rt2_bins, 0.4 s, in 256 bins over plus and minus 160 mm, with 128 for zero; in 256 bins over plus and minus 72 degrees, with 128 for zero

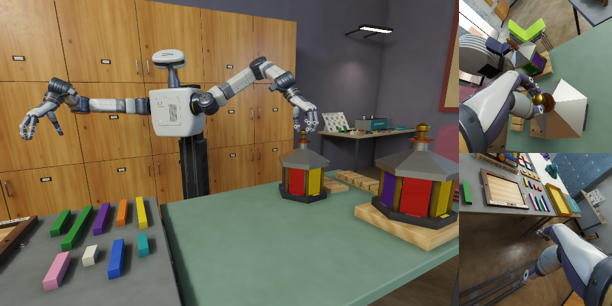R 601 -270 283, 0 0 -100, 100 0 0, 96, tips 15 -12 123, 21 106 124, 4 106 125, -13 107 122, -28 104 102. L 260 728 267, 0 0 -100, -50 -87 0, 25, tips 15 -27 125, 24 -66 126, 6 -67 126, -10 -40 66, -21 -39 60. Base. Camera 1164 759 368, -91 -35 -21, -35 94 -4

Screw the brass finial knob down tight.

0 128 128 128 128 128 128 0 128 128 128 128 128 128 128 128 128 128 128 128 128 128 128 128 128 128 128 128 126 235 130 114 122 127 134 126 127 135 125 128 128 126 129 127 125 128 128 128
